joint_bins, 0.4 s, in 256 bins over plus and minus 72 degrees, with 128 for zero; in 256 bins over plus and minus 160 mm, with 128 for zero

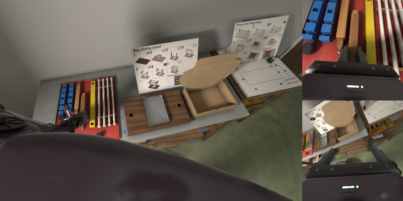R joints 71 132 -88 110 -34 44 -105, 320 -524 404, 64 42 -64, 33 -91 -26, 110. L joints 32 71 -118 82 35 -31 -67, 327 532 23, 63 33 -71, 47 -88 0, 26. Torso joints 912. Base. Head 17 60. Camera 116 20 806, 47 15 -87, 30 -96 0

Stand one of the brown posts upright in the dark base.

128 128 128 128 128 128 128 255 133 143 130 146 125 128 120 1 128 128 128 128 128 128
